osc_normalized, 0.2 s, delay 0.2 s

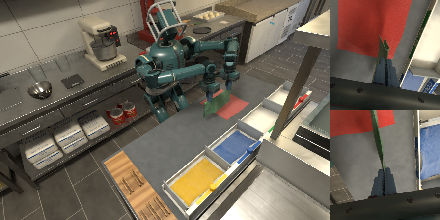R 507 -85 184, 11 -1 -99, 99 0 11, 2. L 517 86 184, 9 0 -100, 100 -1 9, 2. Base. Camera 1038 -797 876, -62 44 -65, 64 76 -9

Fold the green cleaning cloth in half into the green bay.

[0.000, 0.000, 0.000, 0.000, 0.000, 0.000, 0.91, 0.000, 0.000, 0.000, 0.000, 0.000, 0.000, 0.90, -0.003, 0.168, 0.000]
